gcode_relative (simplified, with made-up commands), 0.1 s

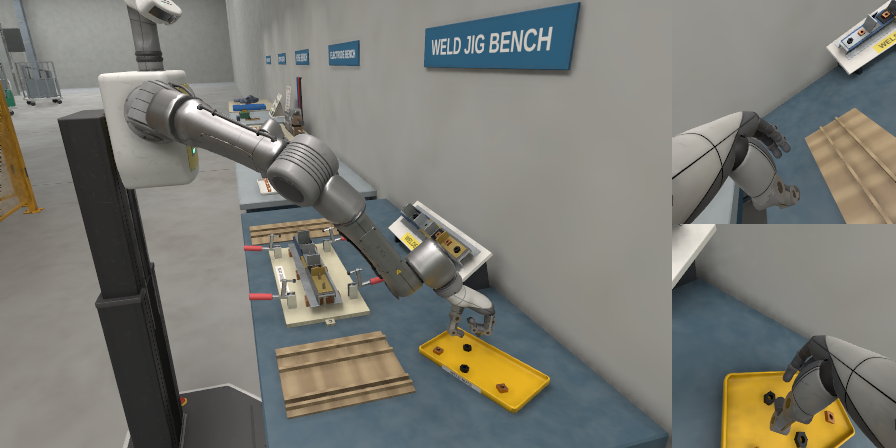R 728 -499 39, 0 0 -100, 97 -24 0, 14, tips 16 30 123, 18 72 123, 7 47 80, -11 43 72. L 493 500 186, 0 0 -100, -100 -8 0, 50, tips 13 -18 134, 26 -83 136, 7 -84 136, -11 -44 71. Base. Camera 247 -1246 649, 21 91 -36, 97 -23 -3

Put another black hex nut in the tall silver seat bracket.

T1 G91 G1 X-0.4 Y0.4 Z-5.0 A-0.1 B0.1 C-0.6 S13.3
T2 G91 G1 X0.0 Y0.0 Z0.0 A0.0 B0.0 C0.0 S49.5
